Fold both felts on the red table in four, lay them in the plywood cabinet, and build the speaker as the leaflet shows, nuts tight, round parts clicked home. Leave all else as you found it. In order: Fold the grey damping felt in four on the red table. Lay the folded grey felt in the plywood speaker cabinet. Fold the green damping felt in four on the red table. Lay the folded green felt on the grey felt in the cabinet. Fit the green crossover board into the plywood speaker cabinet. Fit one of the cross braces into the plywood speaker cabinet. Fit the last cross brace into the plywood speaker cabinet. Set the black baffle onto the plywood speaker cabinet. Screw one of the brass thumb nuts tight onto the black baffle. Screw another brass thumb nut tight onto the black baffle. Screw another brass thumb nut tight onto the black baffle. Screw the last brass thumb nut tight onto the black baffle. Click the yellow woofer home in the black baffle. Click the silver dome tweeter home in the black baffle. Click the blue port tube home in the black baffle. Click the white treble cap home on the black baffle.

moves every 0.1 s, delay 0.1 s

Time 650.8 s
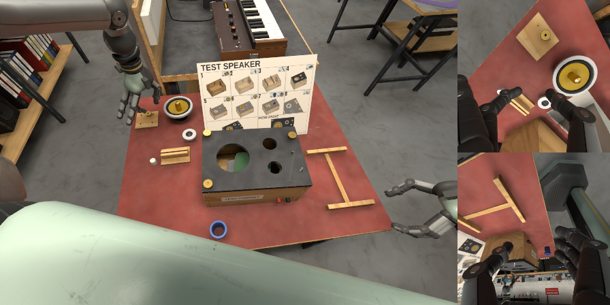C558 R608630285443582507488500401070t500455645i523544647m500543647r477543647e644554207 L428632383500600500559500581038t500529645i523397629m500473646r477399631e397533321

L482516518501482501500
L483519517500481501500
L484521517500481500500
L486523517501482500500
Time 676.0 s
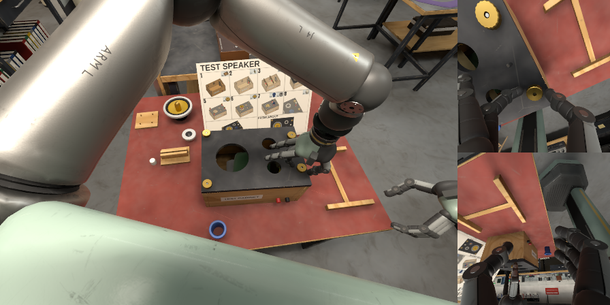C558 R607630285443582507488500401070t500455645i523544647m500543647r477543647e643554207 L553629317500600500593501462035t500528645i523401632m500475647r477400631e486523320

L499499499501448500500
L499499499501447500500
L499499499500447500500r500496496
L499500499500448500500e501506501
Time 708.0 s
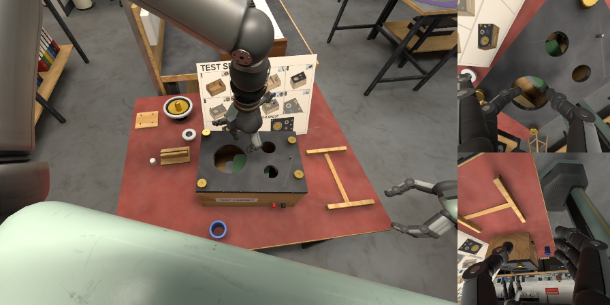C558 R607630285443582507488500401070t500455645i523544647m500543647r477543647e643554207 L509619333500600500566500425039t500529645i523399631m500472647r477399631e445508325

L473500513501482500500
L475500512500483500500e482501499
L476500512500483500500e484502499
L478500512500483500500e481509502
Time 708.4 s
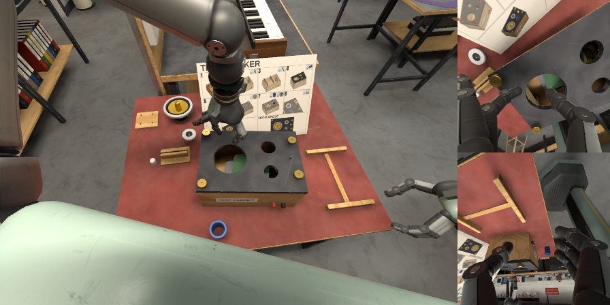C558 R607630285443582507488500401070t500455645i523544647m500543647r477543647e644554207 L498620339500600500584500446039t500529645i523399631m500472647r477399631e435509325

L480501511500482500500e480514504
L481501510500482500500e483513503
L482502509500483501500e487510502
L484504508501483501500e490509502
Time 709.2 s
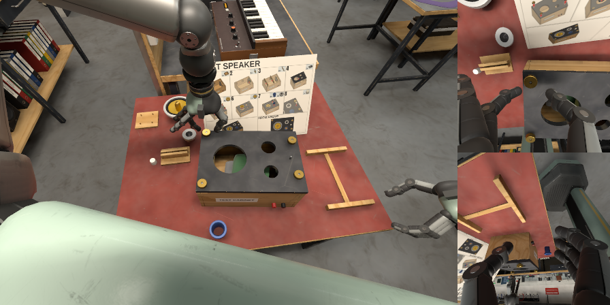C558 R608630285443582507488500401070t500455645i523544647m500543647r477543647e644554207 L484623348500600500600500496039t500529645i523399631m500472647r477399631e421516326

L496502501500495500500
L498500500
hold
hold
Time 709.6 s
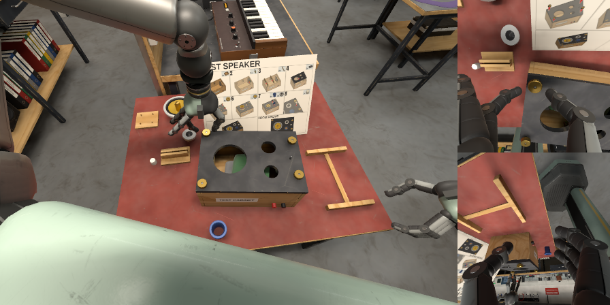C558 R608630285443582507488500401070t500455645i523544647m500543647r477543647e644554207 L482624349500600500600500506039t500529645i523399631m500472647r477399631e420518327

L499502500
L500505501
L500508501
L500509500e501511505
L500508500e498513505
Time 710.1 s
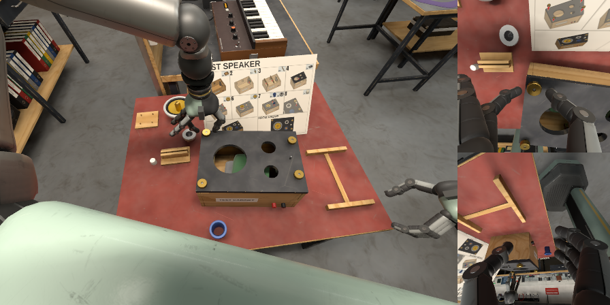C558 R608630285443582507488500401070t500455645i523544647m500543647r477543647e644554207 L482626350500600500600500505039t500529645i523399631m500472647r477399631e421519327

L499506499e498512504
hold
L499500499
hold
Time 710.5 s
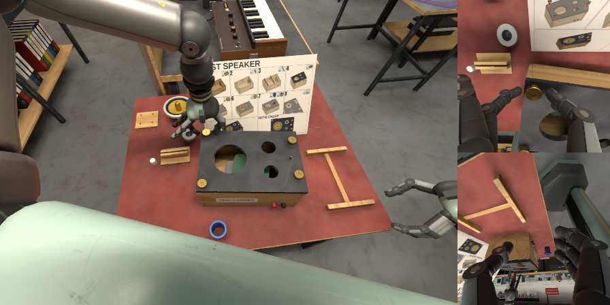C558 R608630285443582507488500401070t500455645i523544647m500543647r477543647e644554207 L483629350500600500600500505039t500529645i523399631m500472647r477399631e420523329

L499500499
hold
hold
Lt500496500i500498498m500504500r500498498
Lt500492500m500507500
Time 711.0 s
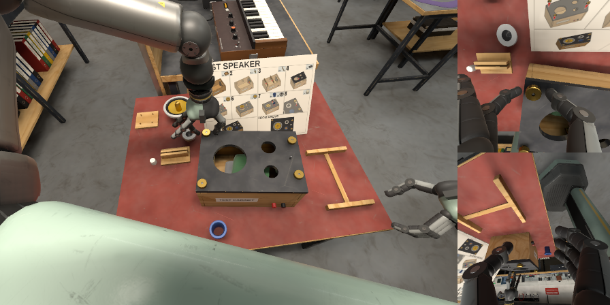C558 R608630285443582507488500401070t500455645i523544647m500543647r477543647e644554207 L483629350500600500600500505039t500529645i523399631m500473647r477399631e420523329

Lt500489500m500510500
Lt500488500m500511500r500498498
Lt500494498i500498498m500508498
Lt500482492i500501500m500528486r500501500
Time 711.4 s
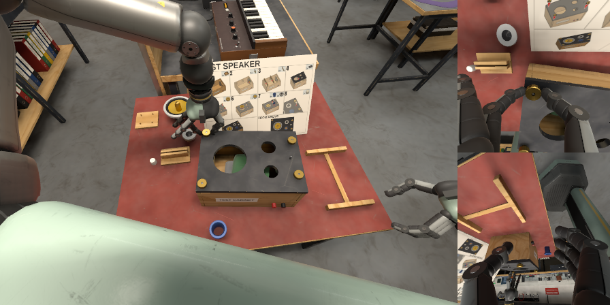C558 R608630285443582507488500401070t500455645i523544647m500543647r477543647e644554207 L483629350500600500600500505023t500521646i523400631m500480648r477400631e420523329

Lt500468481i500503502m500547467r500503502
Lt500460473i500505504m500553454r500505504
L499500499501501500500t500461474i500504503m500553456r500504503
L499499499501504500500t500460474i500503502m500554455r500503502
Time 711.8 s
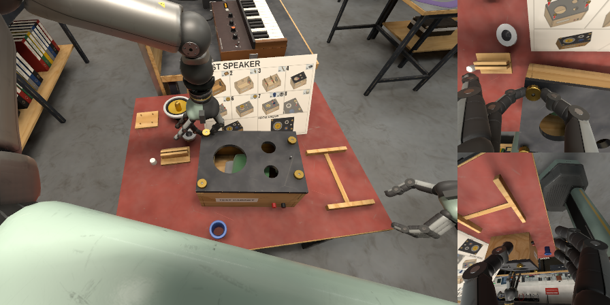C558 R607630285443582507488500401070t500455645i523544647m500543647r477543647e644554207 L483629350500600500600500505019t500519644i523407637m500482646r477407637e420523329

L498499499500507500500t500461475i500502501r500502501
L498499499500510500500i500501500r500501500
L498499499500510500500
L498499499500508500500
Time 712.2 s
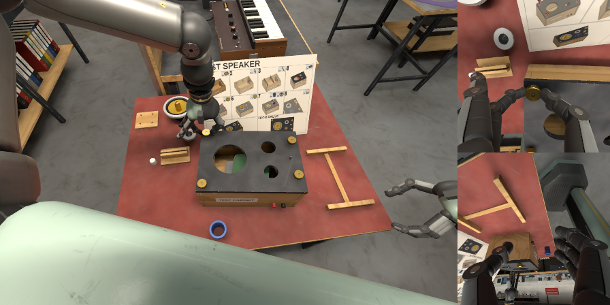C558 R607630285443582507488500401070t500455645i523544647m500543647r477543647e643554207 L483630350500600500600501493019t500518644i523415642m500482646r477415642e420523329

L498499499500506499500
hold
hold
L498499499500503500500
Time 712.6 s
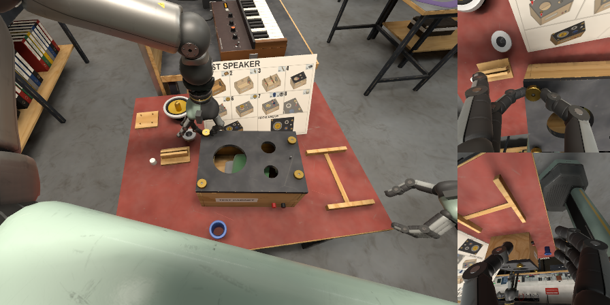C558 R607630285443582507488500401070t500455645i523544647m500543647r477543647e643554207 L482630350500600500599500487019t500519644i523416643m500482646r477416643e420523329

L498499499500505500500
L498499499500508500500
L498499499500510500500
L498499499500508500500
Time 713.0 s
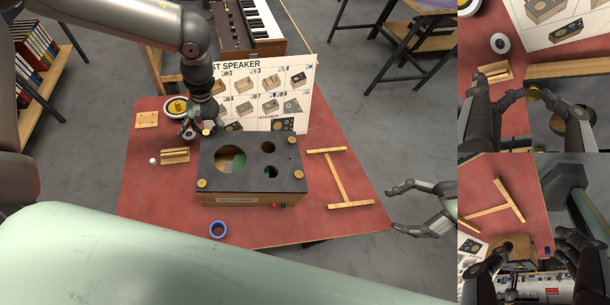C558 R607630285443582507488500401070t500455645i523544647m500543647r477543647e643554207 L482629350500600500598500480019t500519644i523416643m500482646r477416643e420523329

L498499499500506499500
L498499499500505499500
hold
hold
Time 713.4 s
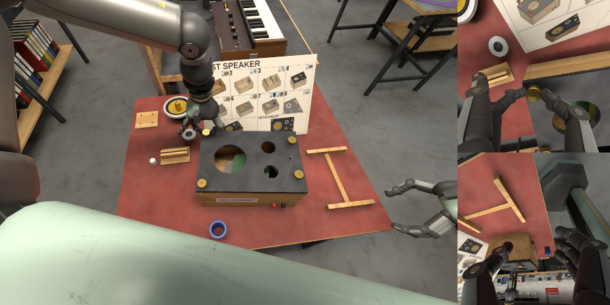C558 R607630285443582507488500401070t500455645i523544647m500543647r477543647e643554207 L483629350500600500597500474019t500519644i523416643m500482646r477416643e420522329

L498499499500503500500
L498499499500505500500
L498499499500508500500
L498499499500510500500
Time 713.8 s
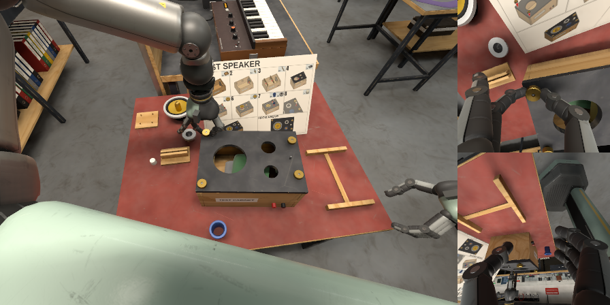C558 R607630285443582507488500401070t500455645i523544647m500543647r477543647e643554207 L483629350500600500595500470019t500519644i523416643m500482646r477416643e421522329

L498499499500509500500
L498499499500507499500
L498499499500505499500
hold
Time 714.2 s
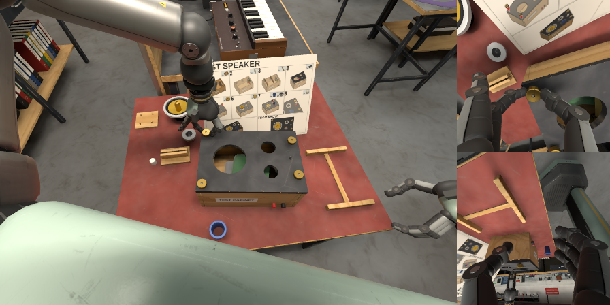C558 R607630285443582507488500401070t500455645i523544647m500543647r477543647e643554207 L483629351500600501592500461018t500518644i523416643m500482646r477416643e421522328

hold
hold
L498498497t500466480i500495497m500549464r500495497
Lt500485494i500498499m500524490r500498499
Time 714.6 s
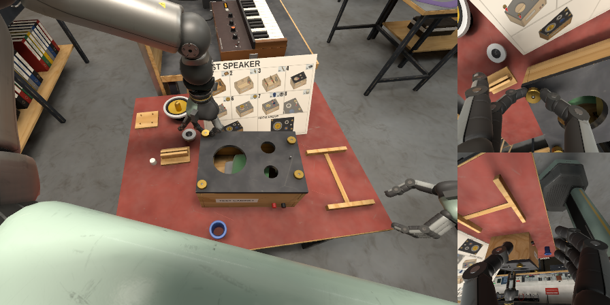C558 R607630285443582507488500401070t500455645i523544647m500543647r477543647e643554207 L483630350500600501591500459017t500518644i523416643m500483645r477416643e421522328

L498498497t500501500i500501500m500501500r500501500
L498497497i500502501m500499500r500502501
L499494498
L499491499t500500499
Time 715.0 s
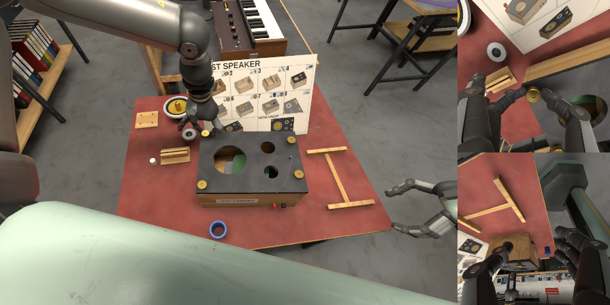C558 R607630285443582507488500401070t500455645i523544647m500543647r477543647e644554207 L482629350500600501591500459023t500521644i523416643m500480647r477416643e421521328

L496486501t500502500i500496498m500499500r500496498
L494483502t500507500i500494496m500494499r500494496
L491483504t500510501i500489492m500491500r500489492
L489486505t500508501r500488491
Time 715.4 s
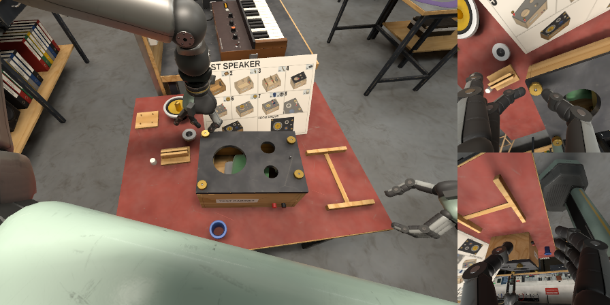C558 R608630285443582507488500401070t500455645i523544647m500543647r477543647e644554207 L481623351500600500591500459029t500524644i523412640m500477646r477412640e419519327

L491491504i500490492r500490492
Li500492494r500493494
Li500494495
Lt500501500r500497497
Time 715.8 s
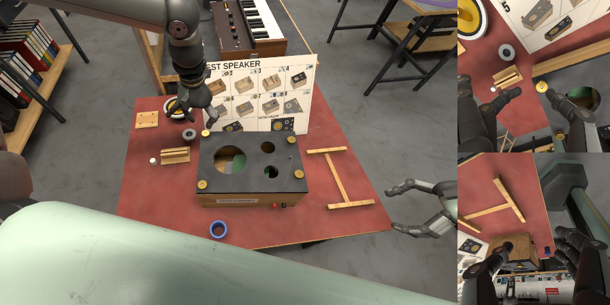C558 R608630285443582507488500401070t500455645i523544647m500543647r477543647e644554207 L479620352500600500591500460040t500530645i523400631m500472646r477400631e416517325

hold
Li500499499
L494500501500498500500t500501500m500498500e501498499
L486500505500496500500e493502498
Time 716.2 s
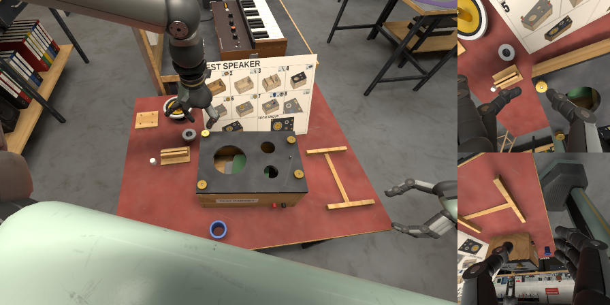C558 R608630285443582507488500401070t500455645i523544647m500543647r477543647e644554207 L478620352500600500592500460041t500530645i523398629m500472646r477398629e416517325

L476499512500492500500t500501500e483512499
L467500518500488500500e477514497
L463501522500487500500
L465502524500487500500
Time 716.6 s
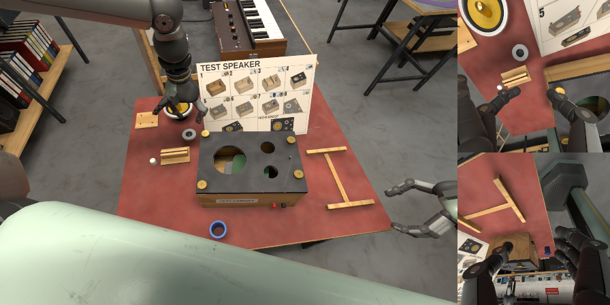C558 R607630285443582507488500401070t500455645i523544647m500543647r477543647e644554207 L467620359500600500596500473043t500531645i523398629m500470646r477398629e409520324

L471502526500486500500
L477502528501487501500
L481504531501488501500
L484507534500489500500
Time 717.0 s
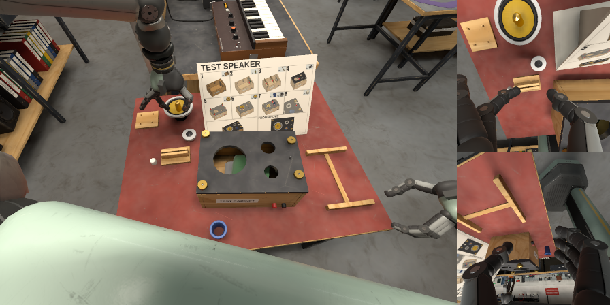C558 R608630285443582507488500401070t500455645i523544647m500543647r477543647e644554207 L456621371500600500600500492043t500531645i523398629m500470646r477398629e405523323

L486510537500489500500
L487513539501490500500
L489516538501490500500e523520515
L492518535501490500500e526525516
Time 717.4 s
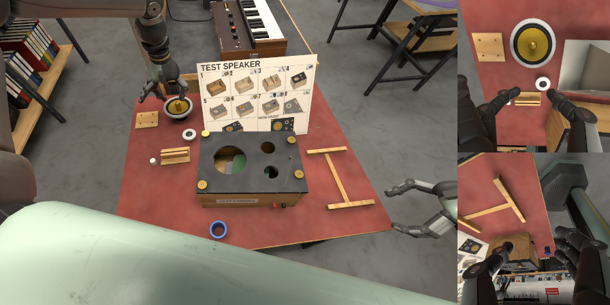C558 R608630285443582507488500401070t500455645i523544647m500543647r477543647e644554207 L450627387500600499600500509043t500531645i523398629m500470646r477398629e412528327

L494521531501491500500
L497525526501493500500
L498526521501495501500e527528511
L498522514e522527508
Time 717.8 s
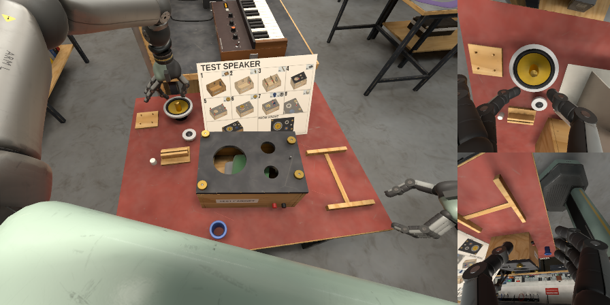C558 R608630285443582507488500401070t500455645i523544647m500543647r477543647e644554207 L448637401500600499598500521043t500531645i523398629m500470646r477398629e423538333

L498515507501499500500
hold
L499500499
hold
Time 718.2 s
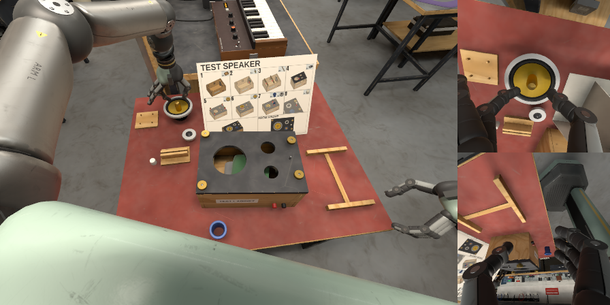C558 R608630284443582507488500401070t500455645i523544647m500543647r477543647e644554206 L448642404500600500597500523043t500531645i523398629m500470646r477398629e429546335

hold
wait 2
L500500498
hold
hold
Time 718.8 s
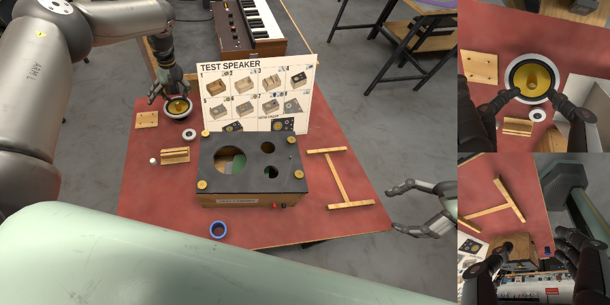C558 R608630285443582507488500401070t500455645i523544647m500543647r477543647e644554207 L448642404500600500597500523043t500531645i523398629m500470646r477398629e428546335

hold
L498502499t500497500m500503500
L497504499t500496500m500504500
L497506498
L497508498t500496499i500501501m500505499r500500501
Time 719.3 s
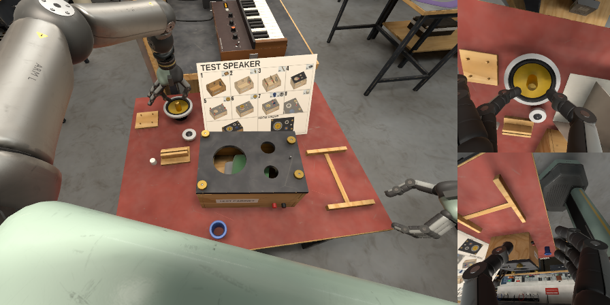C558 R608630285443582507488500401070t500455645i523544647m500543647r477543647e644554207 L448643404500600500597500523040t500529645i523398629m500472646r477398629e429546335

L498509499t500487496i500504504m500519494r500502502
L499509499t500499500i500499500m500501501r500500501
L499510499
L499510499t500505502r500499499
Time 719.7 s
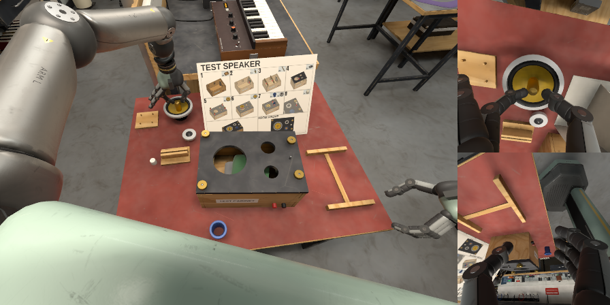C558 R608630285443582507488500401070t500455645i523544647m500543647r477543647e644554207 L447647404500600500597500523020t500522643i523399631m500483644r477398630e429549335

L499507499
L499505498
Lm500499500
hold
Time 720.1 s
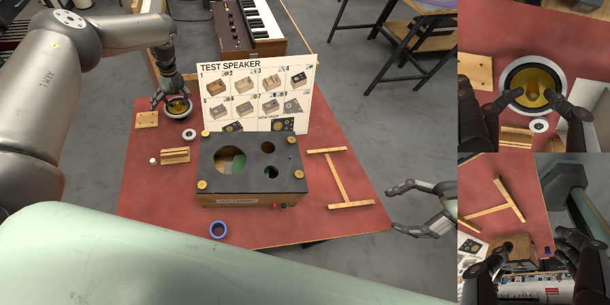C558 R608630285443582507488500401070t500455645i523544647m500543647r477543647e644554207 L447651404500600500597500523033t500526645i523398630m500476647r477398629e430551336

L499499499
hold
Lt500498500m500502500
Lt500495500m500505500
Lm500505500
Lt500495500m500505500
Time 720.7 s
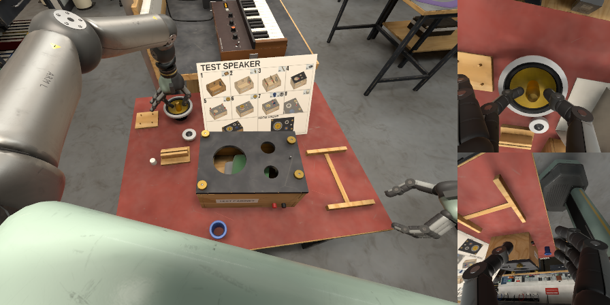C558 R608630285443582507488500401070t500455645i523544647m500543647r477543647e644554207 L447651404500600500597500523030t500525645i523398630m500477647r477398629e430551336

Lt500495500m500505500
Lt500495500m500501500
Lt500495500
Lt500492497i500500499m500514495r500501501
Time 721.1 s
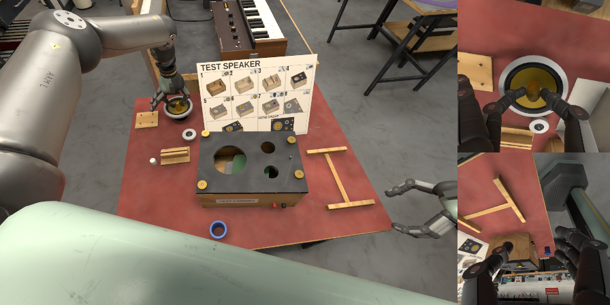C558 R608630285443582507488500401070t500455645i523544647m500543647r477543647e644554207 L447651404500600500597500523021t500520645i523398630m500480647r477398629e430551336

Lt500477488i500502502m500538479r500505504
Lt500464477i500505504m500553459r500506505
Lt500461473i500506505m500555452r500506505
Li500507505m500555453r500506505
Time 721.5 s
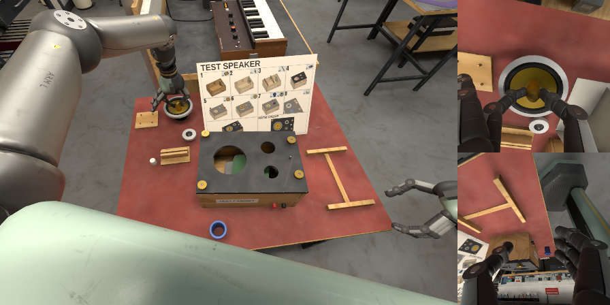C558 R608630285443582507488500401070t500455645i523544647m500543647r477543647e644554207 L447652404500600500597500523016t500517644i523402633m500483646r477401632e430551336

Lt500462474i500506505r500507505
Li500505504r500507505
Lt500463475i500506504r500507504
Li500503502r500507504
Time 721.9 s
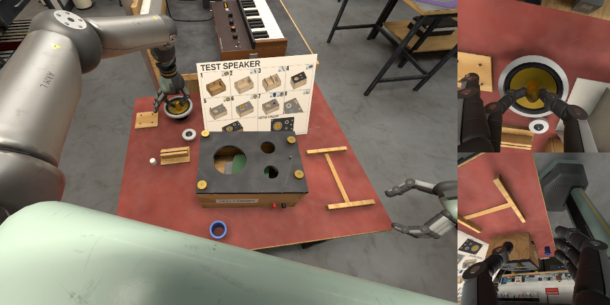C558 R608630285443582507488500401070t500455645i523544647m500543647r477543647e644554207 L447651404500600500597500523016t500516644i523409639m500483646r477409638e430551336

Lr500507504
Li500497498r500507504
L498498498r500506503
hold
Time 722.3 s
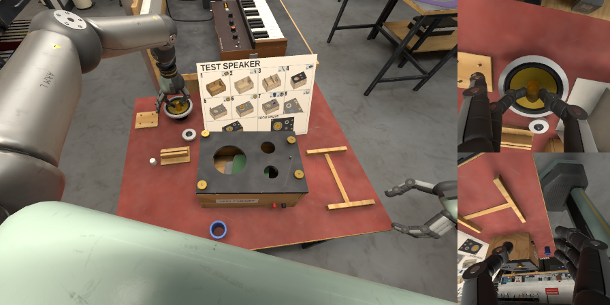C558 R608630285443582507488500401070t500455645i523544647m500543647r477543647e644554207 L447651404500600500597500523016t500516644i523414642m500483646r477417643e430551336

Lr500503501
hold
hold
L499496499
L499494499
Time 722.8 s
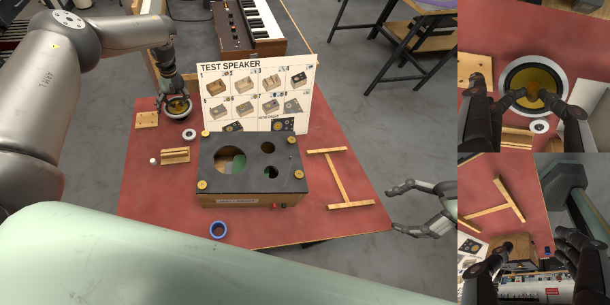C558 R608630284443582507488500401070t500455645i523544647m500543647r477543647e644554206 L447651403500600500597500523016t500516644i523413642m500483646r477422645e429551335

L500492499
L500490498
L499489498
L499487499
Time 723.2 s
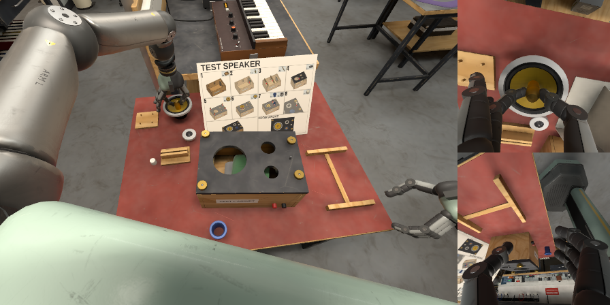C558 R608630284443582507488500401070t500455645i523544647m500543647r477543647e644554206 L447649403500600500597500523016t500516644i523413642m500483646r477422645e429550335

L499487499
L499488498
hold
hold
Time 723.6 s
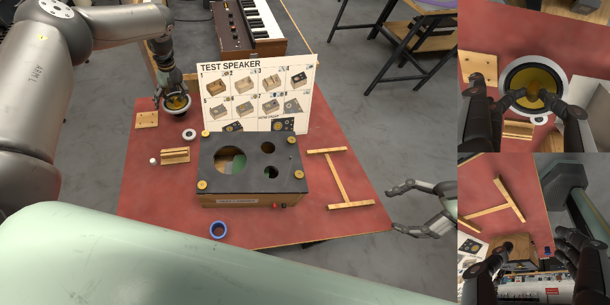C558 R608630284443582507488500401070t500455645i523544647m500543647r477543647e644554206 L447645403500600500597500523016t500516644i523413641m500483646r477422645e428547335

hold
L500497499
hold
L499493498
L499485497
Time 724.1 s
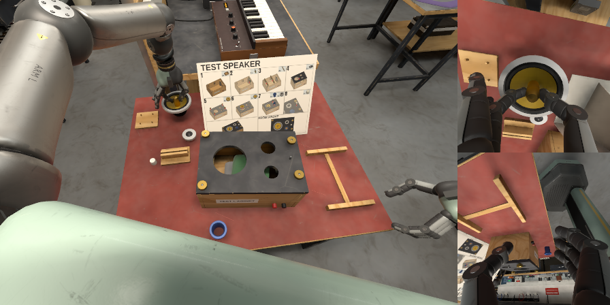C558 R608630284443582507488500401070t500455645i523544647m500543647r477543647e644554206 L447645403500600500597500523016t500516644i523413641m500483646r477422645e428547335

L499476494
L499468491
L499464489
L499465487
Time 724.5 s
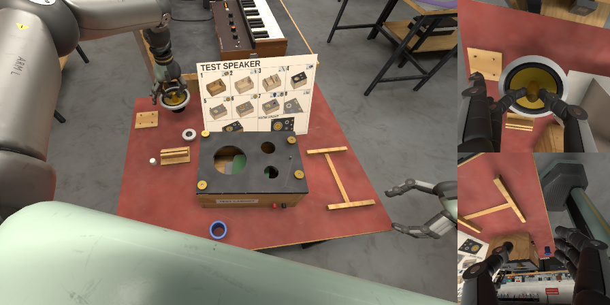C558 R608630284443582507488500401070t500455645i523544647m500543647r477543647e644554206 L447636402500600500597500522016t500516644i523413641m500483646r477422645e424541334

L500470485
L501474483
L502477480499501500500
L504478476
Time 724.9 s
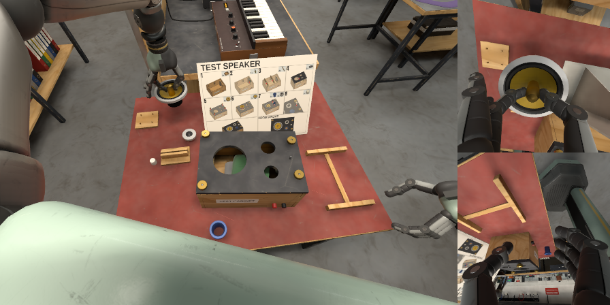C558 R608630284443582507488500401070t500455645i523544647m500543647r477543647e644554206 L447623396500600501597500523016t500516644i523413641m500483646r477422645e417533330

L507478472500502500500e485482489
L508479468e485479487
L509481466500502500500e486484488
L510482465e489484489
